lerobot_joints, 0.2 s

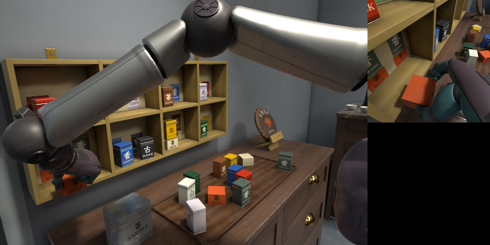R joints -26 73 34 56 92 -79 -10, 670 321 985, 58 10 -81, 16 -99 0, 53, tips 15 12 124, 24 79 126, 6 80 125, -10 43 56, -22 42 51. Torso joints 797. Base. Camera 99 472 1241, 70 -68 -22, -70 -71 -4
{"j1.pos": -26.4, "j2.pos": 72.6, "j3.pos": 34.3, "j4.pos": 56.2, "j5.pos": 92.4, "j6.pos": -79.4, "j7.pos": -9.9, "grip.pos": 55, "thumb_x.pos": 14.9, "thumb_y.pos": 11.7, "thumb_z.pos": 124.4, "index_x.pos": 23.8, "index_y.pos": 79.4, "index_z.pos": 125.6, "middle_x.pos": 5.9, "middle_y.pos": 79.9, "middle_z.pos": 125.1, "ring_x.pos": -9.7, "ring_y.pos": 43.1, "ring_z.pos": 55.6, "little_x.pos": -22.0, "little_y.pos": 41.6, "little_z.pos": 51.0, "t1.pos": 797.2, "forward.pos": 0.0, "left.pos": 0.0, "turn_left.pos": 0.0}

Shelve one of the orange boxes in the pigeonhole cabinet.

{"j1.pos": -28.5, "j2.pos": 78.2, "j3.pos": 34.1, "j4.pos": 43.2, "j5.pos": 92.9, "j6.pos": -80.1, "j7.pos": -16.4, "grip.pos": 40, "thumb_x.pos": 14.6, "thumb_y.pos": 23.7, "thumb_z.pos": 123.4, "index_x.pos": 23.4, "index_y.pos": 73.4, "index_z.pos": 125.1, "middle_x.pos": 6.5, "middle_y.pos": 73.7, "middle_z.pos": 124.1, "ring_x.pos": -9.8, "ring_y.pos": 43.3, "ring_z.pos": 55.4, "little_x.pos": -21.7, "little_y.pos": 41.6, "little_z.pos": 51.0, "t1.pos": 797.2, "forward.pos": 0.0, "left.pos": -0.1, "turn_left.pos": 0.0}
